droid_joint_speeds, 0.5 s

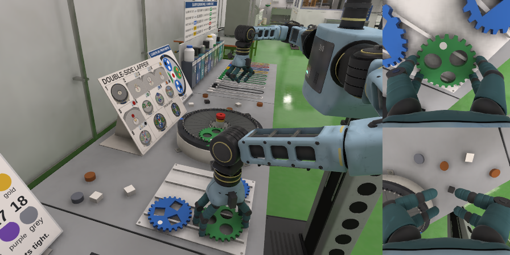R joints 73 88 -70 134 -89 92 2, 342 -310 153, 0 0 -100, -72 -69 0, 26, tips 19 -21 109, 19 21 109, -19 21 109, -19 -21 109. L joints 83 89 -107 115 -100 69 -128, 364 398 18, 0 -1 -100, -92 -40 0, 106, tips 19 61 132, 19 -61 132, -19 -55 133, -19 56 133. Torso joints 681. Base. Camera 376 834 503, 14 -87 -47, -98 -17 3

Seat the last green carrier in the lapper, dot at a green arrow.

[0.00, 0.00, 0.00, 0.00, 0.00, 0.00, 0.00, 0.77, 0.000, 0.000, 0.000, 0.000, 0.000, 0.000, 0.000, 0.000, 0.000, 0.000, 0.000, 0.000, 0.10, -0.16, 0.20, 0.36, 0.05, 0.31, 0.31, 0.19, 0.000, 0.000, 0.000, 0.000, 0.000, 0.000, 0.000, 0.000, 0.000, 0.000, 0.000, 0.000, 0.000, 0.000, 0.000, 0.000]
